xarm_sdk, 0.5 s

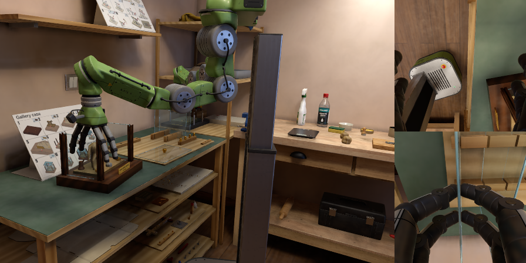R 382 -699 996, 11 -2 -99, 38 92 2, 0, tips 18 -7 146, 18 6 146, -18 6 146, -18 -7 146. L 440 448 1046, 0 0 -100, 92 -39 0, 126, tips 18 74 147, 18 -74 147, -18 -74 147, -18 74 147. Base. Camera 20 1378 1356, 10 -97 -23, -99 -11 4
right.set_servo_cartesian([381.6, -699.0, 996.0, 178.7, 6.1, 157.3])
right.set_gripper_position(0)
right.move_thumb(18.1, -6.9, 145.6)
right.move_index(18.4, 5.8, 145.9)
right.move_middle(-18.4, 5.8, 146.0)
right.move_ring(-18.4, -6.9, 145.9)
left.set_servo_cartesian([439.7, 447.6, 1046.4, -179.8, 0.1, 66.8])
left.set_gripper_position(850)
left.move_thumb(18.4, 74.0, 146.6)
left.move_index(18.4, -74.1, 146.5)
left.move_middle(-18.4, -74.1, 146.5)
left.move_ring(-18.4, 74.1, 146.5)
base.move(0.0, 0.0, 0.0)

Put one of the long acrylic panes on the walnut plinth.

right.set_servo_cartesian([381.9, -699.5, 1060.0, 178.8, 6.2, 157.3])
right.set_gripper_position(2)
right.move_thumb(18.1, 12.8, 134.6)
right.move_index(18.4, -24.7, 126.8)
right.move_middle(-18.4, -24.7, 126.8)
right.move_ring(-18.4, 22.8, 126.7)
left.set_servo_cartesian([439.5, 448.0, 1046.3, -179.9, 0.2, 66.8])
